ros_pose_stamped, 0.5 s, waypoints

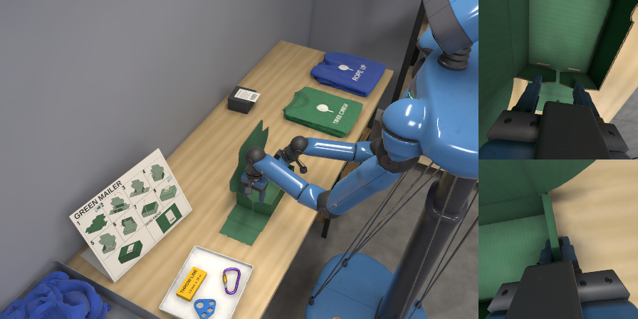R 547 -115 806, 46 -8 -89, 0 -100 9, 17. L 534 126 866, 1 -1 -100, -100 0 -1, 60. Base. Camera 36 1213 2230, 33 -64 -70, -88 -47 1
right_pose: {position: {x: 0.5466, y: -0.1153, z: 0.8059}, orientation: {x: 0.971, y: 0.013, z: 0.234, w: 0.045}}
right_gripper: {position: 0.0174}
left_pose: {position: {x: 0.5342, y: 0.1263, z: 0.8659}, orientation: {x: -0.708, y: 0.706, z: -0.004, w: 0.001}}
left_gripper: {position: 0.0596}
base: {forward: 0.0000, left: 0.0000, turn_left: 0.000}

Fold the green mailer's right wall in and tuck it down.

right_pose: {position: {x: 0.5517, y: -0.1161, z: 0.8016}, orientation: {x: 0.972, y: 0.013, z: 0.231, w: 0.046}}
right_gripper: {position: 0.0141}
left_pose: {position: {x: 0.5400, y: 0.1260, z: 0.8620}, orientation: {x: -0.708, y: 0.706, z: -0.001, w: -0.001}}
left_gripper: {position: 0.0599}
base: {forward: 0.0008, left: 0.0000, turn_left: 0.001}
